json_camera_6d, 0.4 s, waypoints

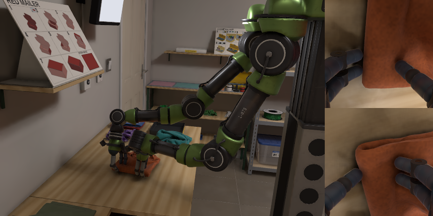R -203 274 1423, 10 88 47, 34 -47 81, 41, tips 0 -30 145, 12 28 146, -12 28 146. L -91 288 1385, -7 85 53, 26 -50 83, 41, tips 0 29 146, 12 -29 146, -12 -28 147. Base. Camera 678, 4 -96 -27
{"right": {"position": [-0.203, 0.274, 1.423], "rotation": [-0.933, -0.078, 0.352, 0.345, -0.474, 0.810], "gripper": 0.041, "thumb": [0.000, -0.030, 0.145], "index": [0.012, 0.028, 0.146], "middle": [-0.012, 0.028, 0.146]}, "left": {"position": [-0.091, 0.288, 1.385], "rotation": [-0.963, -0.196, 0.184, 0.259, -0.497, 0.828], "gripper": 0.041, "thumb": [0.000, 0.029, 0.146], "index": [0.012, -0.029, 0.146], "middle": [-0.012, -0.028, 0.147]}, "base": [0.000, 0.000, 0.000]}

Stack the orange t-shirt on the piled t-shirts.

{"right": {"position": [-0.203, 0.276, 1.424], "rotation": [-0.933, -0.080, 0.351, 0.345, -0.481, 0.806], "gripper": 0.041, "thumb": [0.000, -0.029, 0.145], "index": [0.012, 0.028, 0.146], "middle": [-0.012, 0.029, 0.146]}, "left": {"position": [-0.091, 0.290, 1.385], "rotation": [-0.962, -0.196, 0.190, 0.264, -0.497, 0.827], "gripper": 0.041, "thumb": [0.000, 0.029, 0.146], "index": [0.012, -0.029, 0.146], "middle": [-0.012, -0.028, 0.147]}, "base": [0.000, 0.000, 0.000]}
